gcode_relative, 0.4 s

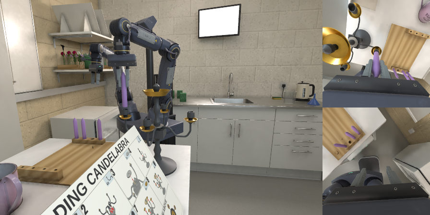R 298 -194 1243, 13 0 -99, -1 -100 0, 60. L 440 349 1268, 0 0 -100, 71 -71 0, 20. Base. Camera 904 1024 1330, -70 -69 -20, -70 72 -1

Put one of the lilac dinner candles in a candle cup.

T2 G91 G1 X-0.9 Y-1.3 Z-8.6 A0.0 B0.0 C0.0 S0.2
